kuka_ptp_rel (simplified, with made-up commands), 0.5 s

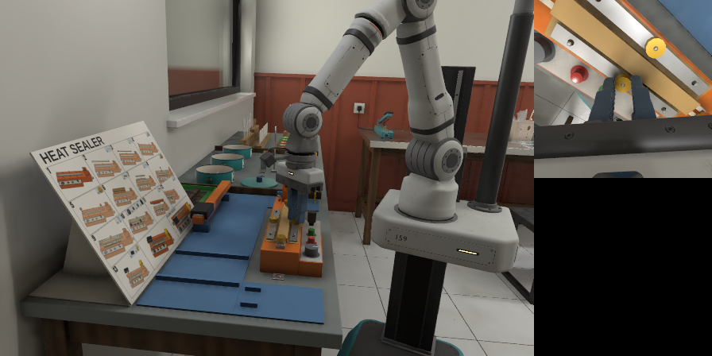R joints 39 17 126 0 37 167, 377 -258 878, 1 0 -100, -44 -90 0, 18. Torso joints 428. Base. Camera 1154 49 1201, -86 -43 -27, -45 89 3

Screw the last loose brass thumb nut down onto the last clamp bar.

PTP_REL {A1 0.00, A2 0.00, A3 0.00, A4 -0.01, A5 0.01, A6 -0.16}
GRIP(28.4)
